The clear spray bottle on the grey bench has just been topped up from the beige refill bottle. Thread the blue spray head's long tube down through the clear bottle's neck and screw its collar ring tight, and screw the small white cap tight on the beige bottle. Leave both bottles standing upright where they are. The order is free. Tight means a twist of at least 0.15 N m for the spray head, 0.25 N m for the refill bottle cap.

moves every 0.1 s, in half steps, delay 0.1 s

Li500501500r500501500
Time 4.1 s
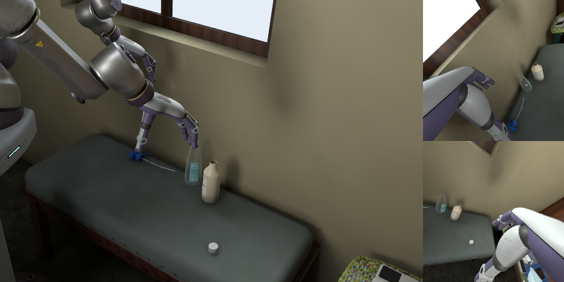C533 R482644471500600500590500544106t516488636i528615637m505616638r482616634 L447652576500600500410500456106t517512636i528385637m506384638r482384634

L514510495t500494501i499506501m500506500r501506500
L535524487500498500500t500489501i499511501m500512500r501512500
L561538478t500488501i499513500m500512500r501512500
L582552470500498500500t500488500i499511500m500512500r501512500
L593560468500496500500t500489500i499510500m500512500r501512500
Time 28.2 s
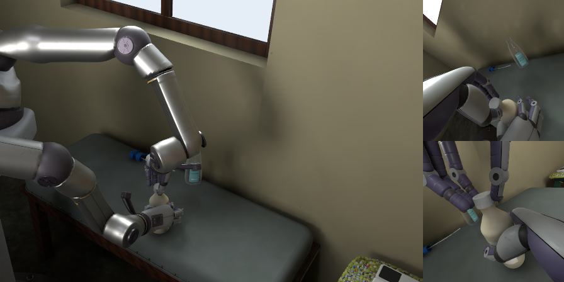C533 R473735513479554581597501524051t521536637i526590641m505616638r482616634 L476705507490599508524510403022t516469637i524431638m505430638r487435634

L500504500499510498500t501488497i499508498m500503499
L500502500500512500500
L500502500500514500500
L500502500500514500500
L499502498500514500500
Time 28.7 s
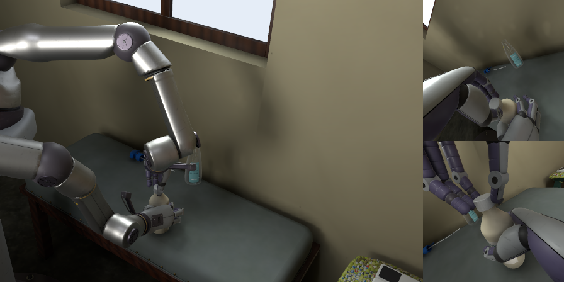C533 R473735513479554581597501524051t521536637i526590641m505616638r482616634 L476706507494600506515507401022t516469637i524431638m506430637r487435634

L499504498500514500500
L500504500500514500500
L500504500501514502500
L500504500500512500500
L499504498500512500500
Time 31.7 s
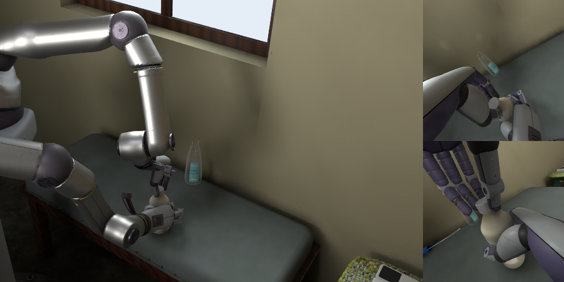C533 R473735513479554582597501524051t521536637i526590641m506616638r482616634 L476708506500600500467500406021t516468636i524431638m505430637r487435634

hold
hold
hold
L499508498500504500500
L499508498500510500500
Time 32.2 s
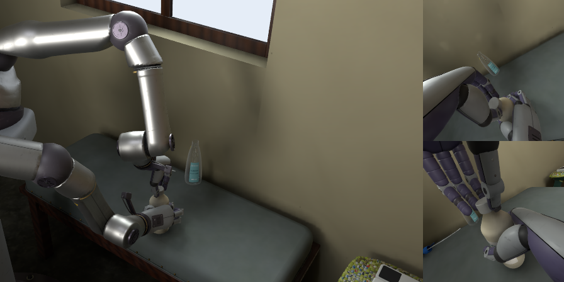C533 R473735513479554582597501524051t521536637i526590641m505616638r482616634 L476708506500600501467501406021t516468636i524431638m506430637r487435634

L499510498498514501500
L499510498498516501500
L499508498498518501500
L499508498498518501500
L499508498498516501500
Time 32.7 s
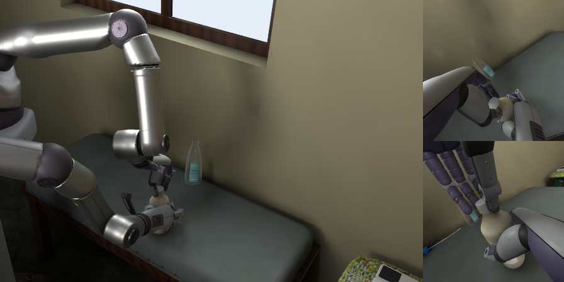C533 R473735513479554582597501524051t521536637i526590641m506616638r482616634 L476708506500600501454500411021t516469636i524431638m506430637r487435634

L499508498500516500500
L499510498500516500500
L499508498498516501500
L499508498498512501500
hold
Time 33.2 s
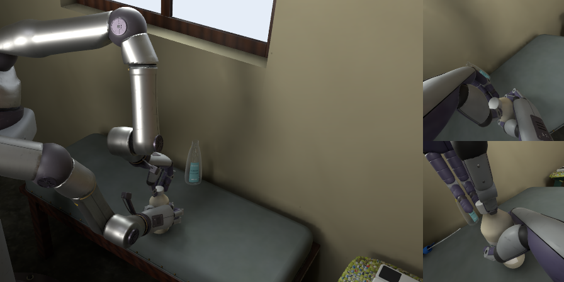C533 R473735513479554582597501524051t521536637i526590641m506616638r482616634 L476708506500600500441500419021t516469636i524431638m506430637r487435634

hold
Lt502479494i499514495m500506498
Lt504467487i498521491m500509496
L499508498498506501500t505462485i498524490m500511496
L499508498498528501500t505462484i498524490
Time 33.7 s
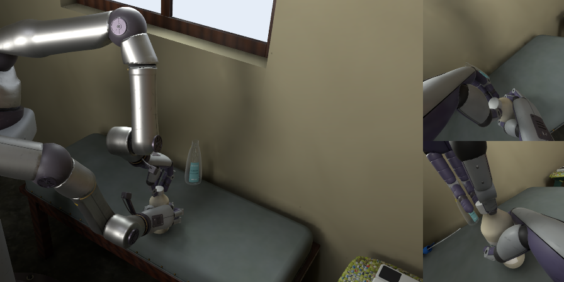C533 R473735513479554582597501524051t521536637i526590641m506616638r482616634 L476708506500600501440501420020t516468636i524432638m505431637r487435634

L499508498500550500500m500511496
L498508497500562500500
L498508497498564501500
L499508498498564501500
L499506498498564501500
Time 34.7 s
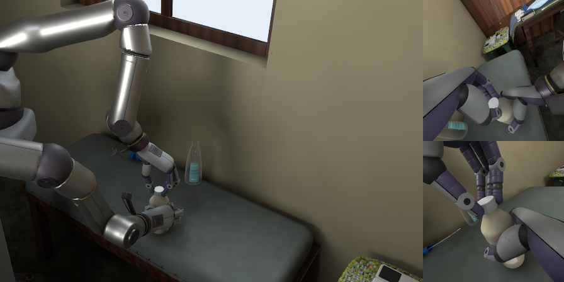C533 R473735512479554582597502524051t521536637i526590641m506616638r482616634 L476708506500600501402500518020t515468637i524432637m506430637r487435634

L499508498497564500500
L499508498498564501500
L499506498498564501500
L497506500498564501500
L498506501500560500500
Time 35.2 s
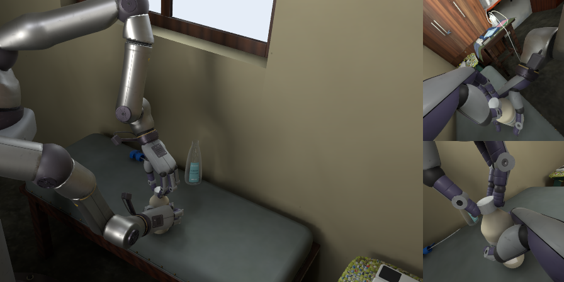C533 R473735512479553582597501524051t521536637i526590641m506616638r482616634 L475708505500600500429500571020t515468637i524432637m505431637r487435634

L500506500499538498500
hold
L499506498498502501500
hold
Lt507461483m500511496
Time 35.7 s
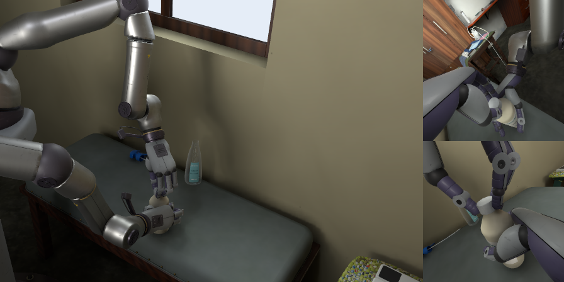C533 R473735512479554582597501524051t521536637i526590641m505616638r482616634 L475708505500600501448500585020t516468637i524432637m506431637r487435634

Lt505470489i499518493m500508497
Lt502489497i500506498m500503499
L502504499t500501500i500499500m500499500r500499500
L502502499t500501500i500499500r500498500
L500500500t500501500i500498500m500497500r500497500
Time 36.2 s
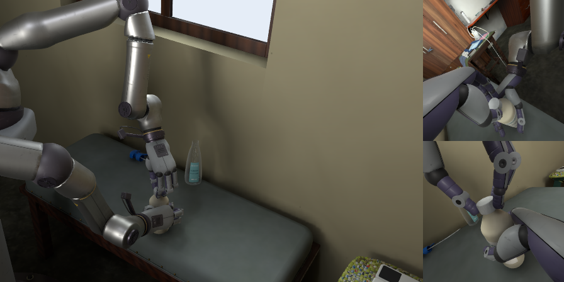C533 R473735512479554582597501524051t521536637i526590641m506616638r482616634 L475708505500600500448500585024t515471637i524431638m505430637r487435634

Li500497500m500497500r500497500
Lt501504499i501494500m500494500r499493500
L502498499t501507499i501491500m500492500r499490500
L502498499502496499500t502506500m500494501r499489500
L502500499500480500500t501503501
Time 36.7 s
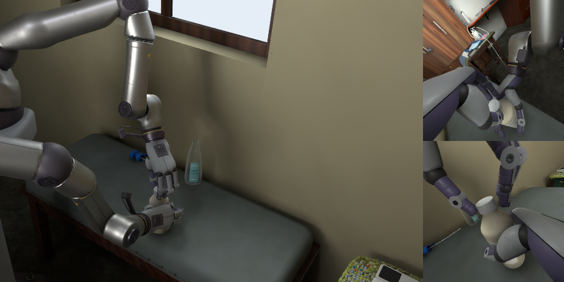C533 R473735513479554581597501524051t521536637i526590641m505616638r482616634 L475708505500600500447500585038t516477636i525423638m506422637r486425634

L502502499498460501500t501499501
L503504500500440500500t500498500
L504504499500424500500
L503502500500418500500
L501500502503416500500
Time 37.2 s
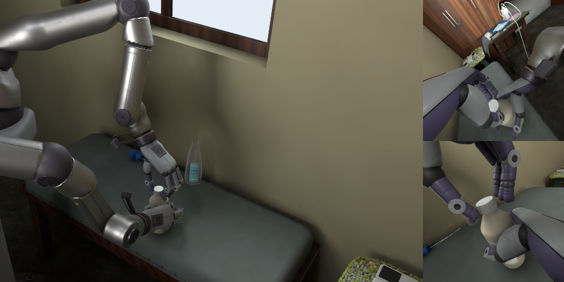C533 R473735513479554581597501524051t521536637i526590641m506616638r482616634 L476708505500600499412500548040t517477637i525421638m506420638r486420634

L500500500503416500500
L502500499503416500500
L501500502503416500500
L501500502503416500500
L503500500502414499500
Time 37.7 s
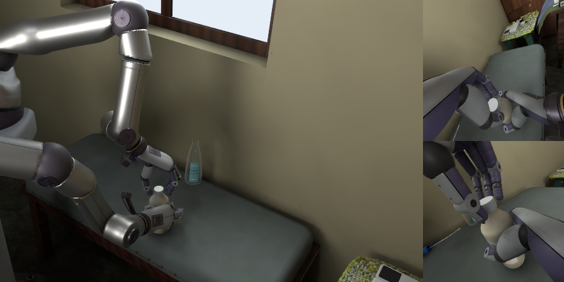C533 R473735513479554581597501524051t521536637i526590641m506616638r482616634 L476708506500600500402500479040t517477637i525421638m505421638r486420634

L500500500500414500500
L500500500500416500500
L500502500501416502500
L500502500500416503500
L500500500498416501500
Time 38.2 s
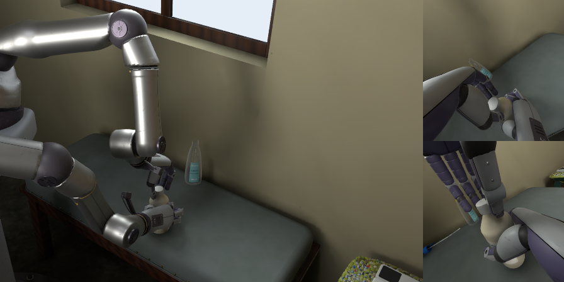C533 R473735513479554581597501524051t521536637i526590641m505616638r482616634 L476708506500600501455501410040t517477637i525421638m506421638r486420634

L501500502500416500500
L501500502500416500500
L498502501498416501500
L500502503497418500500
L500502503499416498500
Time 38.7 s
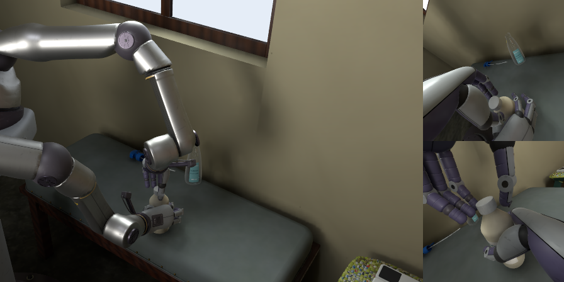C533 R473735513479554581597501524051t521536637i526590641m506616638r482616634 L476708506500600501526501403040t517477637i525421638m505421638r486420634

L498500501500416500500
L498500501498418501500
L498502501498422501500
L498500501500436500500
L501500502499456498500
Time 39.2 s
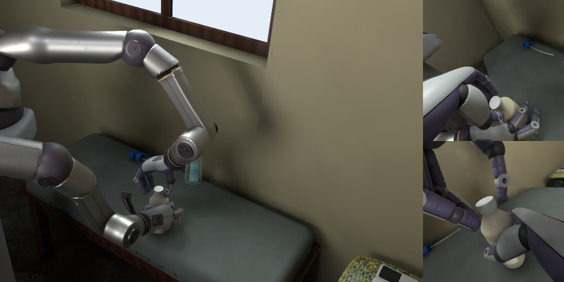C533 R473735513479554581597501524051t521536637i526590641m505616638r482616634 L475708506500600500590501456040t517477637i525421638m505421638r486420634

L501500502499478498500
hold
hold
hold
Lt500495500i500504500m500506500r501507500
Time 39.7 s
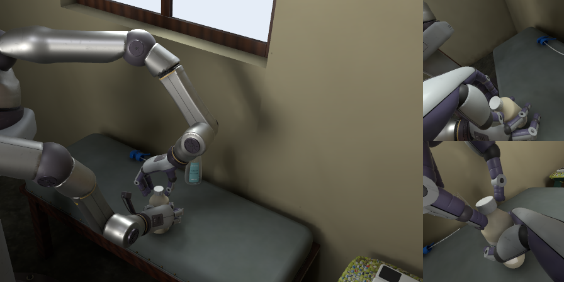C533 R473735513479554581597501524051t521536637i526590641m505616638r482616634 L475708507500600500595500469040t517477637i525421638m505421638r486420634

Lt500489500i499510500m500511500r501512500
Lt500488500i499510500m500512500r501513499
Lt500489500i499511500m500510500r501506499
Lt500502500i500499500m500502500r500505500
L500504500t501485495i499507497m500503497r500502500
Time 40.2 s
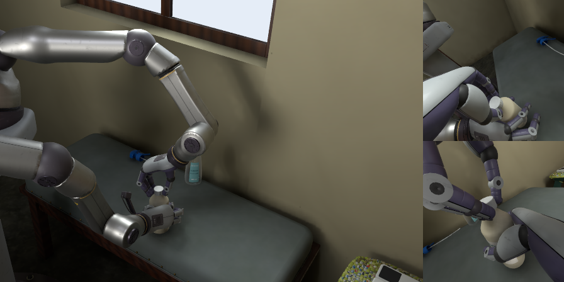C533 R473735513479554581597501524051t521536637i526590641m506616638r482616634 L475708507500600500595500469023t516470638i524429639m505432639r487433633

L500508500t503469488i499516494m500507496
Lt505459481i498523491m500511494
L498506501t505462483
Lt505462483i498524491m500512495r500501500
L498508501
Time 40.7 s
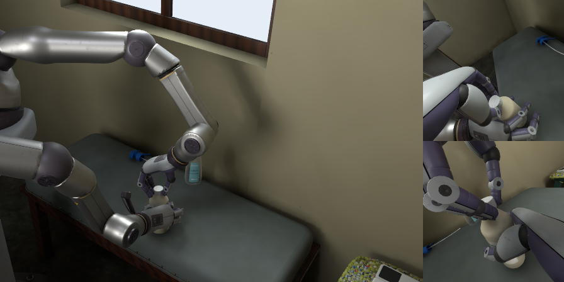C533 R473735513479555581597501524051t521536637i526590641m505616638r482616634 L475709507500600500595500469020t516466636i524429638m505432637r487435634

hold
hold
hold
L498508501500514500500
L498508501500540500500
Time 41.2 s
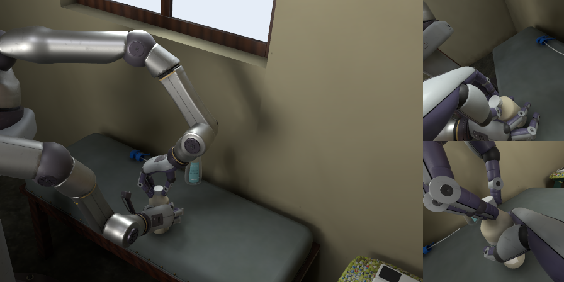C533 R473735513479555581597501524051t521536637i526590641m506616638r482616634 L476709507500600500595500468020t516466636i524429638m505432637r487436634

L500508500500556500500
L500508500500562500500
L500508500500564500500
L500508500501564502500
L502508499500564500500
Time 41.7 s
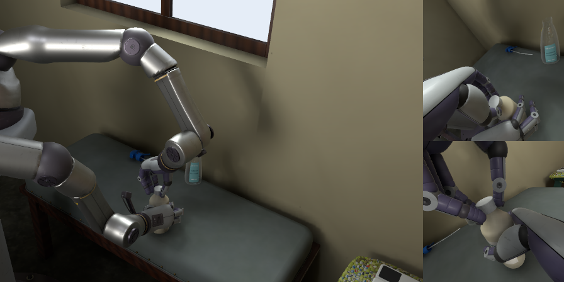C533 R473735513479555581597501524051t521536637i526590641m505616638r482616634 L476709507500600500565500424020t515466636i524429638m506432637r487436634

L503508500500564500500t507463483i498525490
L503508500500564500500
L502506499500562500500
L503506498500562500500
L503506498500564500500
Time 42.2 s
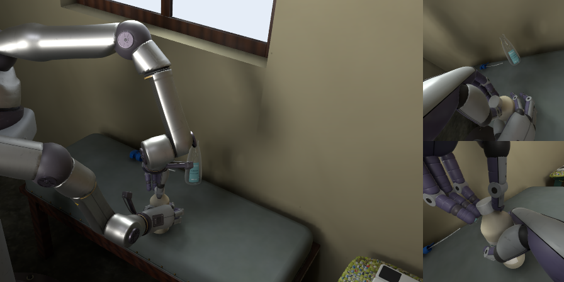C533 R473735513479554581597502524051t522536637i526590641m505616638r482616634 L476709507500600500517500402020t516466636i524429638m505432637r487436634

L503506498499564498500
L503508498499564498500
L503506498500558500500
L502506496500548500500
L502506496499542498500
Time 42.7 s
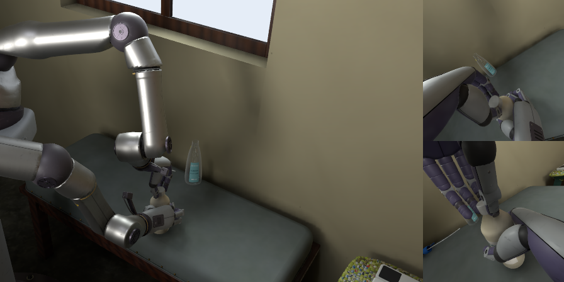C533 R473735513478554581597503524051t522536637i526590641m506616638r482616634 L476709507500600500460500408020t516467636i524429638m505432637r487436634

L503506498499540498500
L503506498500538500500
L502506496498538501500
L504506495498540501500
L504508495500540500500t499463483m500509496
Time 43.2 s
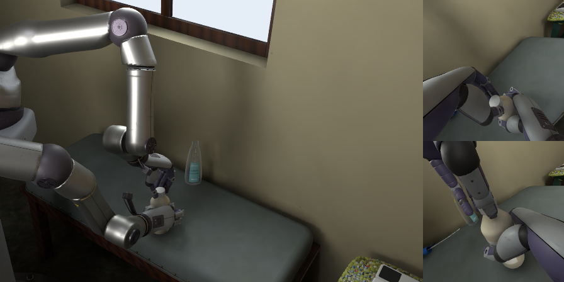C533 R474735512479553582597503524051t522536637i526590641m506616638r482616634 L476709506500600500430500429019t521467636i524429638m506434637r487436634

L504508495500536500500
R500500500500500500500 L500500500500500500500
Lt496463483m500508497
hold
hold
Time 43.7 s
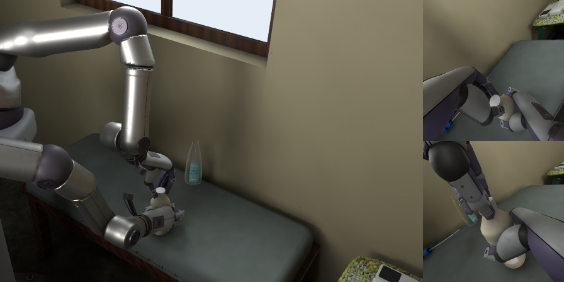C533 R474735512479552582597504523050t521536637i526590641m506616638r482616634 L476709506500600501421501439019t522466636i524428638m505434637r487436634

Lt496463483
hold
L502502499500506500500t495463483
L502506499500514500500
L500506500500518500500
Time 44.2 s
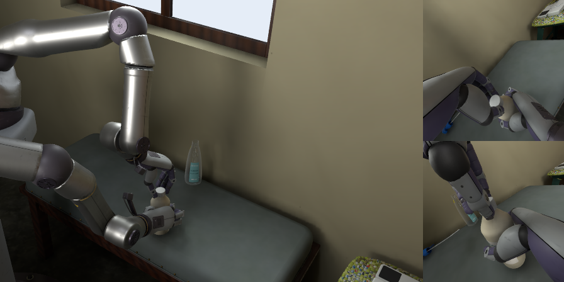C533 R474735512479553582597503523051t521536637i526590641m506616638r482616634 L476709506500600501420501440019t522466636i524428638m506434637r487436634

L500506500498520501500t494463483
L499506498498520501500
L499508498501520502500t493464483
L499508498501520502500
L499506498498522501500
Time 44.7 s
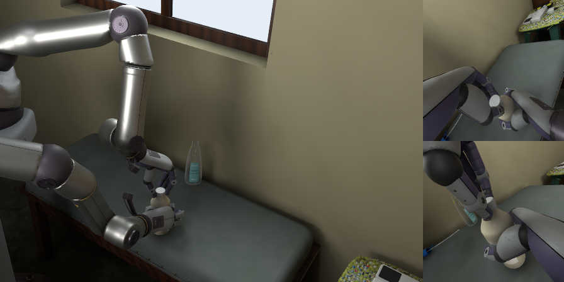C533 R474735512479552583597504522051t521536637i526590641m505616638r482616634 L476709506500600501411501455019t522466636i524428638m506434637r487436634

L499508498498518501500t491464483
hold
hold
Rt497500502i501509500
Rt494489504i500502501 Lt490464484
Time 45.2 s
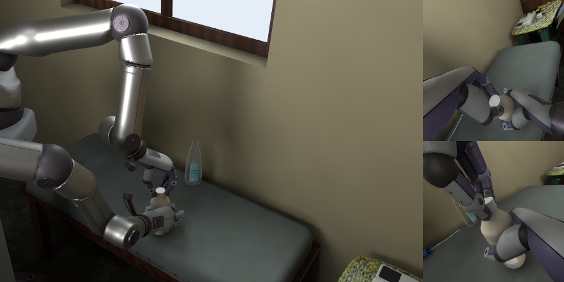C533 R474735512479552583597503522051t521536637i526591641m506616638r482616634 L476709506500600501407501462019t522466636i524428638m506434637r487436634

Rt494493503i500498501
Rt494494501i499494501
Rt495494498i499491501 Lt489464483
Rt496497498i499489501
Rt499501499
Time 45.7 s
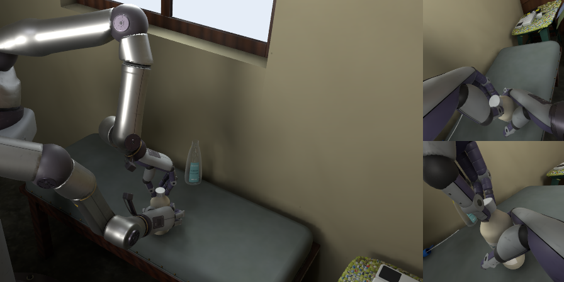C533 R474735512479553583597503522079t514513641i527600641m506616638r482616634 L476709506500600501407501462019t521467636i524429638m506433637r487436634

Rt501502501i499493501 Lt501465485m500514494
Rt502503502i499494501 Lt512467488i499520492m500516493
Ri500497500 Lt517467488m500517493
Rt502506501i500504500 Lt518466487i499517493m500516494
Rt504516501i501508499 Lt519465487
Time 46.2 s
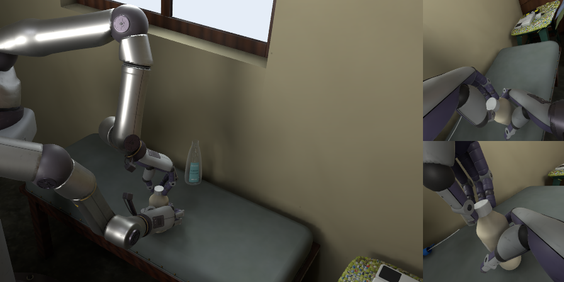C533 R474735512479553582597503523081t513508640i526595642m506616638r482616634 L476710506501600501407501463017t500465634i524435636m505430638r487436634

R500500500t503512501i501507499 Lt520464487
R505494486t500499500i500499500 L499502498t521464486
R511488470t498490499i499494501 L500498500
R517480451t498490499i499495501 Lt520463485
R517476438t499492499i500499500 Lt516462484i498521491m500514494
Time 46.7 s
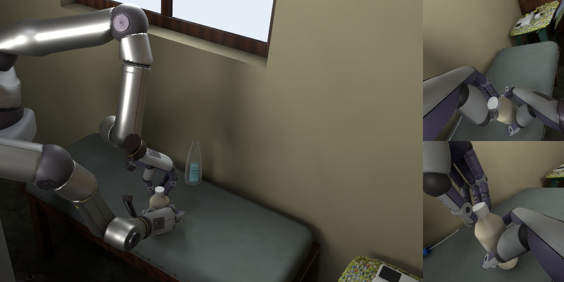C533 R475733507479553582597503524080t514511640i527598641m505616638r482616634 L476709506500600501407501464019t509467636i524432637m506431638r487436634

R518474436t501489498i501507499
R516476437t502486497i501512497
R514482451t503486497i501513497
R510486466t502489498i501510498
R504494482i501506498
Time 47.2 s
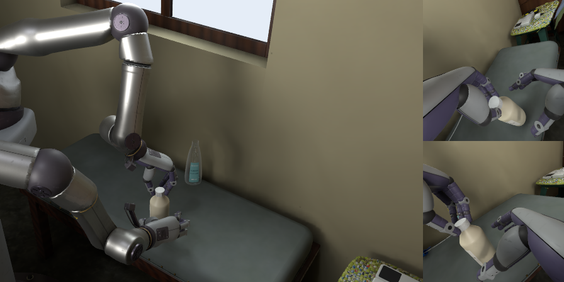C533 R479727492479553582597503523103t515493637i528610639m505616638r482616634 L476709506500600501407500464020t514468636i524430638m505432638r487436634

Rt501497499
hold
Rt500498500
Ri500501500 L500500500
L502492503
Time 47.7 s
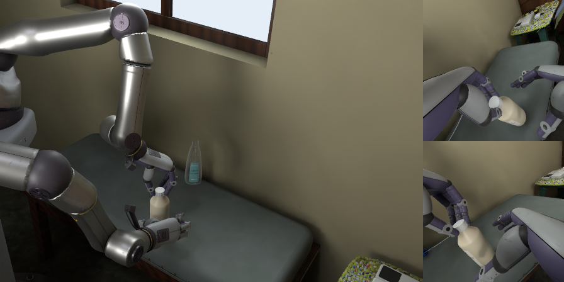C533 R479727490479553582597503523106t516488636i528614638m505616638r482616634 L476709506500600501407500464020t515468636i524430638m505433638r487436634

L509482509
L527480527t508462483i498525490m500511495
L545482549
L556488561
L561494564
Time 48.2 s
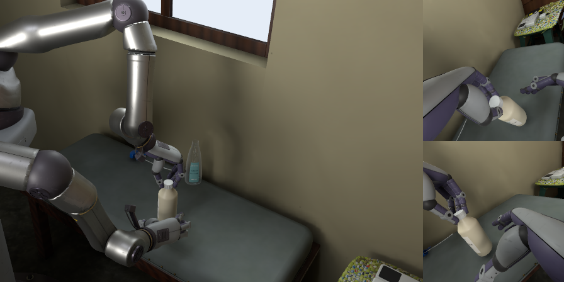C533 R479727490479553582597503523106t516487636i528615637m505616638r482616634 L483706514500600501407500464020t518467636i524429638m506433638r487436634

L563498568
L563498568
L562498566t504463484i498526489
L562496566
L561496564
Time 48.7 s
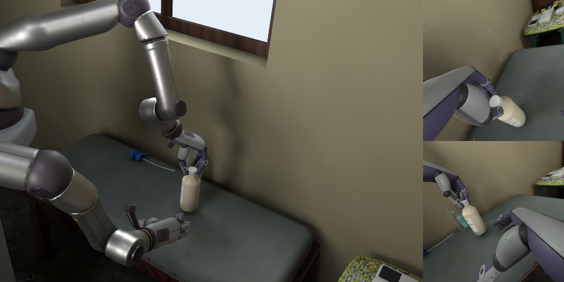C533 R479727490479553582597503523106t516487636i528615637m505616638r482616634 L501705532499600501407500464020t519467636i524429638m506433637r487436634

L561498564
L554506557t502463484
L544512545
L527516527
L511516512
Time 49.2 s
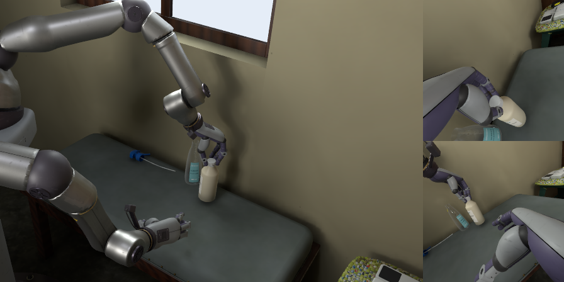C533 R479727490479553582597503523106t516487636i528615637m506616638r482616634 L515707547500600501407500464020t518467636i524429638m506433637r487436634

L502510503
hold
hold
Lt501481494i499514496m500506498
Lt501500500i500499500m500501500
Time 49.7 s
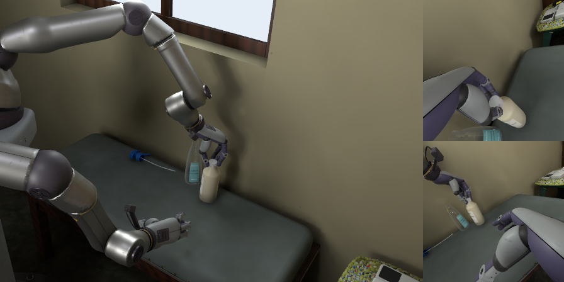C533 R479727490479553582597503523106t516487636i528615637m505616638r482616634 L516709548500600501407500464020t518467636i524429638m506433638r487436634

Lt500501500m500499500r500499500
Lt500501500i500498500m500498500r500498500
Lt500501500i500498500m500498500r500497500
Lt500502500i500498500m500497500r500496500
Lt499508500i501493500m500490500r499489500
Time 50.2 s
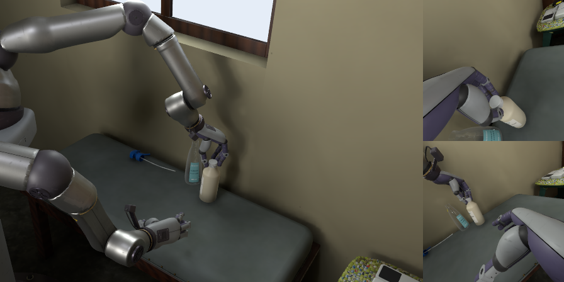C533 R479727490479553582597503523106t516487636i528615637m505616638r482616634 L516709548500600501407500464026t518470637i525426638m505430638r487433634

Lt499514500i501488500m500485500r499486500
Lt499511500i501490500r499488500
Lt499506500i500496500r499491500
Lt500501500
Lt500499500
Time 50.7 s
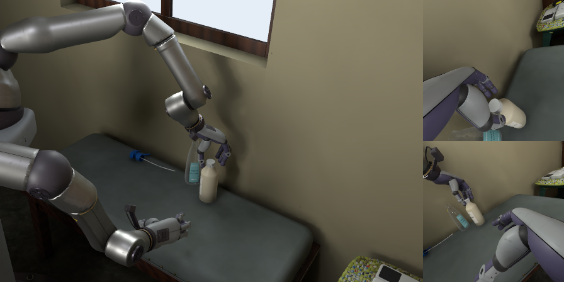C533 R479727490479553582597503523106t516487636i528615637m505616638r482616634 L516709548500600501407500464052t517483637i526415638m505415638r485417634

hold
hold
L500498500
hold
hold
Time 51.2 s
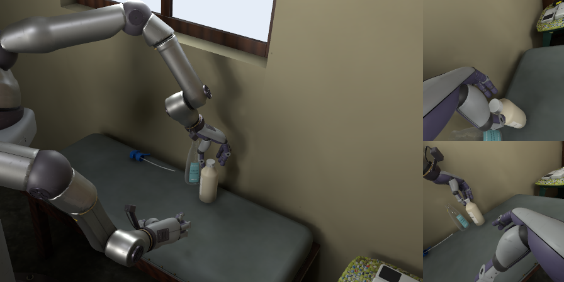C533 R479727490479553582597503523106t516487636i528615637m505616638r482616634 L516709548500600501407500464050t517482637i526415638m506415638r485415634

hold
L500492500
L500480500
L501464502
L501452502
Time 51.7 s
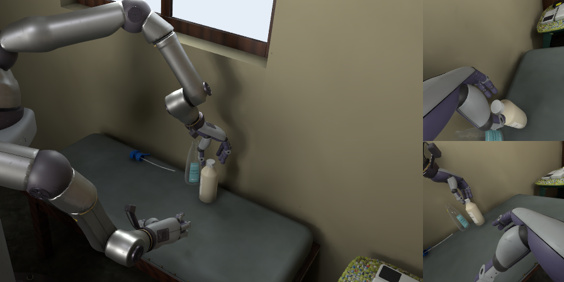C533 R479727490479553582597503523106t516487636i528615637m505616638r482616634 L516706548500600501407500464050t517482637i526415638m506415638r485415634

L500446500
L499444498
L500450500
L500464500
L500480500
